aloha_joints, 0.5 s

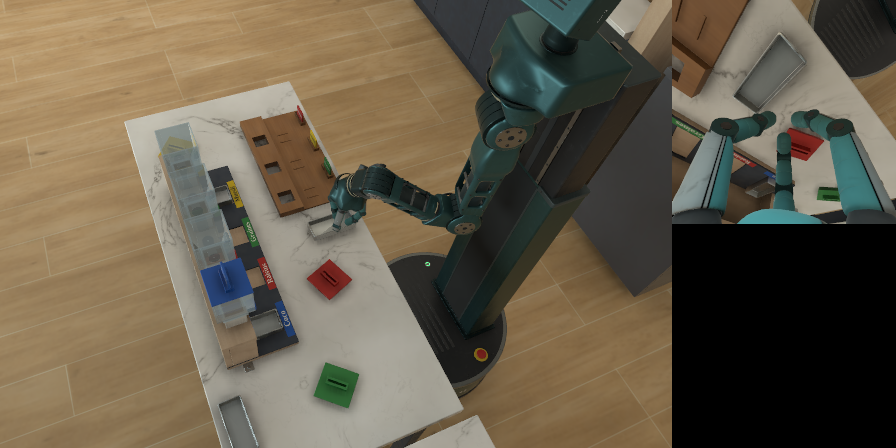R joints 21 -5 132 -30 -95 -133, 344 -150 97, 13 1 -99, -23 97 -2, 22, tips 0 -20 153, 16 9 152, -17 10 152. Torso joints 644. Base. Camera 764 581 1347, -27 -48 -83, -91 40 6
[0.363, -0.095, 2.308, -0.518, -1.655, -2.313, 0.15, 0.000, -0.020, 0.153, 0.016, 0.009, 0.152, -0.017, 0.010, 0.152, 0.644, 0.000, 0.000, 0.000]

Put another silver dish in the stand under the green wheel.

[0.518, -0.230, 2.300, -0.505, -1.544, -2.167, 0.15, 0.000, -0.019, 0.153, 0.016, 0.010, 0.152, -0.016, 0.009, 0.153, 0.644, 0.000, 0.000, 0.001]
